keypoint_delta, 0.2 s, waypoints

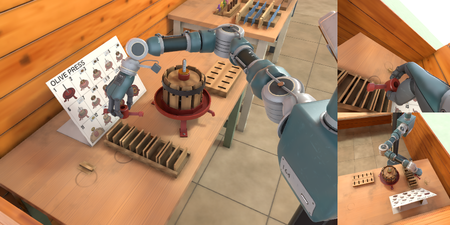R -155 644 732, 0 100 1, -62 1 -79, 30, tips 14 23 124, 24 68 125, 6 69 125, -10 43 56, -22 42 51. Base. Camera 838, 1 67 75, 100 -1 0

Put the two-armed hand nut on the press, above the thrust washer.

R536476535489500488511499508t502523493i499489497m500487495r500500500l500500500
